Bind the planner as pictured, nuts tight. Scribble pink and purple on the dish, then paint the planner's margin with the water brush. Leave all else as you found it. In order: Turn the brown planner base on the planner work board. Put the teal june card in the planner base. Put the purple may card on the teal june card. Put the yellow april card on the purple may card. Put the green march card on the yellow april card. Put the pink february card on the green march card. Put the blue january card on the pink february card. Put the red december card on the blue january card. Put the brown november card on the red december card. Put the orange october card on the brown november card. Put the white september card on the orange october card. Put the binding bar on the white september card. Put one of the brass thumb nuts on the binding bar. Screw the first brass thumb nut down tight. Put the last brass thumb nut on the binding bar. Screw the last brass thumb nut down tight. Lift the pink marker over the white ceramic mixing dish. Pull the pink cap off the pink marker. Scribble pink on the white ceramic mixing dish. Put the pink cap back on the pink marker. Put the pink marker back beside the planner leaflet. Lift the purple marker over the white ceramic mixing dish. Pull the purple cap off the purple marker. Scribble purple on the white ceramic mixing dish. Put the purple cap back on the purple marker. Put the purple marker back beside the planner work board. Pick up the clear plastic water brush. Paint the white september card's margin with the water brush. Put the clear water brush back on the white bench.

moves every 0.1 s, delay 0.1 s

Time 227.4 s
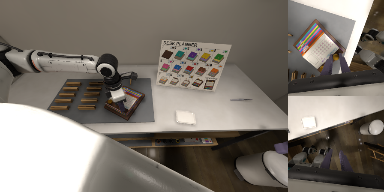C551 R601580263500600500591500460030e629522194 L469616322500600500535500406025e395538313 E524552

hold
hold
L500500500500500500510
L500500500500500500509
hold
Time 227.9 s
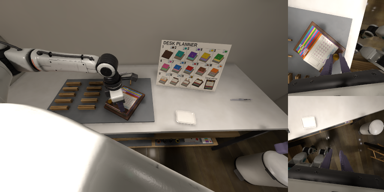C551 R601580263500600500591500460030e629522194 L469616322500600500533500406025e395538313 E524552

hold
hold
hold
L500500500500487500500
L500500500500463500500
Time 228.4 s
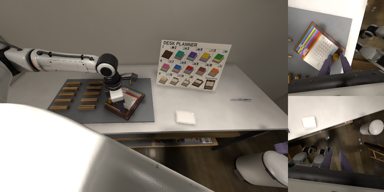C551 R601580263500600500591500460030e629522194 L469616322500600500536500407034e395538313 E524552

L500500500500448500500
L500500500500444500500
L500500500500443500500
L500500500500442500500
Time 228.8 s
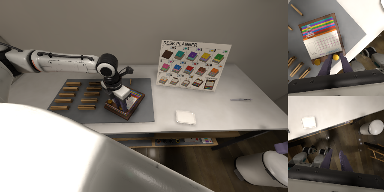C551 R601580263500600500591500460030e629522194 L469616322500600500591499459034e395540313 E524552

L500500500500443500500e500499500
L500500500500443500500
L500500500500443501500
L500500500500443501500
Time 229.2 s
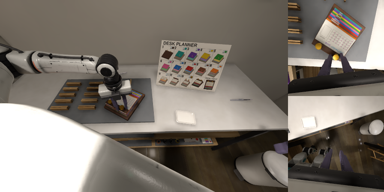C551 R601580263500600500591500460030e629523194 L469616322500600500590500544034e395541313 E524552

L501500500501443500500
L500500500501443500500e499500500
L500500500500443500500
L500500500500443500500
